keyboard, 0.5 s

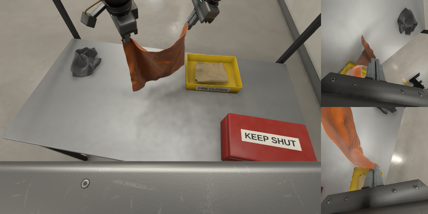R 109 343 553, -38 90 22, -31 -34 89, 2. L -115 310 434, -9 94 32, -46 -32 83, 2. Base. Head 0 61. Camera 674, 0 87 48, 100 0 0

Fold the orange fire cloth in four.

R> d8 r15 s25 i1 q9 l9 x2 L> a8 f14 s54 k3 q4 j2 x2
